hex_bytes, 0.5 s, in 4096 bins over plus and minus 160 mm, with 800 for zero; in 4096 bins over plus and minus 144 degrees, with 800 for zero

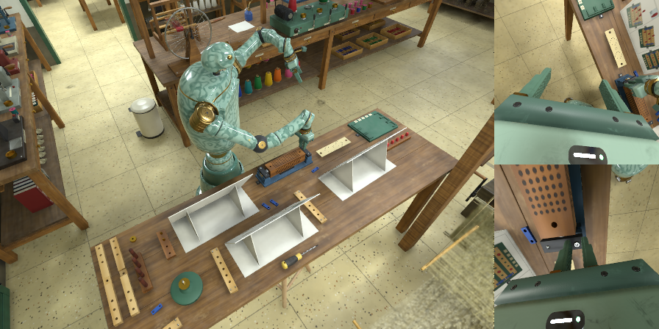R 254 1190 1193, 0 100 0, -58 0 81, 19. L 256 924 1510, 46 88 -6, -10 -1 -99, 92. Base. Camera 1279, -4 74 67, 100 6 0

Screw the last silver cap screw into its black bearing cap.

7FB8067FE8087FD474D3B8008008008008008002A2800800800
